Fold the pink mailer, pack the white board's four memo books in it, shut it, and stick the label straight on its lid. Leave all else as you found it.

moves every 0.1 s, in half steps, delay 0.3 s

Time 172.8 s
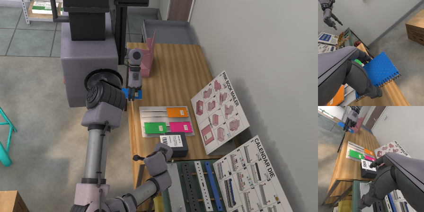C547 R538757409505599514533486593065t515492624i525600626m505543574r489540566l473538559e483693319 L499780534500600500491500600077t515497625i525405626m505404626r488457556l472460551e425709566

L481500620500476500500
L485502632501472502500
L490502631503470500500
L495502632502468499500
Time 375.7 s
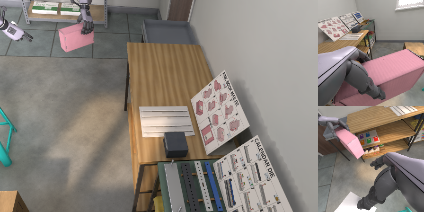C547 R331753602488571570590537477096t515492623i526606624m505606625r489540566l473538559e259676613 L408764649468589467434504575069t519503625i524419626m505420626r486420622l464416607e369687742

Rt501500500 Li499521496m501514496r503507499l490503500 B547489547
Li499521496m501513497r503507499l489503500 B551488551
Li499521496m501513497r503507499l490503501 B556487557
Li499521496m501513496r503508499l490504501 B559487560
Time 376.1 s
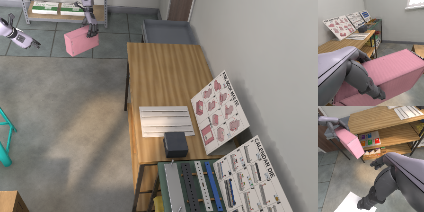C547 R349753585480571568592537488096t515492623i526606624m505606625r489540566l473538559e277676586 L420764640472589464426504567069t519503625i524419626m505420626r486420622l464416607e370687727

Li499521496m501514496r503507499l489503500 B562486562
R501500502 Li499521496m501514496r503508499l489502500 B567485567
Rt499500500 Li499521496m502513497r502508499l489503500 B568485568
Li499521496m502513497r502508499l489503501 B570485570
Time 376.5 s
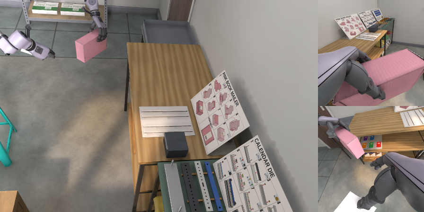C547 R377753564468571563593538504096t516492623i526606624m505606625r489540566l473538559e309676551 L438764631479589460415504553069t519503625i524419626m505420626r486420623l464417607e374687707

Li499521496m502513497r502508499l489503501 B571485571
Li499521496m502514496r502508499l489503500 B571485571
Li499521496m502513496r502508499l489502500 B571485571
Li499521496m502513496r502508498l489502500 B570485570
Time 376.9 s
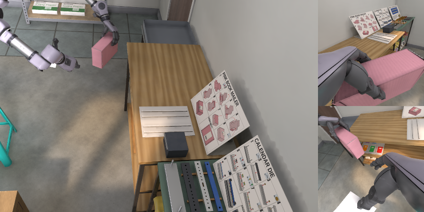C547 R417753546456571555590538524096t515492623i526606624m505606625r489540566l473538559e353676519 L462764624488589456406504534069t519503625i524419626m505420626r486420623l464416607e384687685

Li499521496m502513497r502508498l489503500 B569485569
Li499521496m502513497r502508499l489503500 B568485568
Li499521496m502513497r502507499l489503500 B563486563
L497500502501500502500i499522496m502514496r502507499l489504501 B561486562
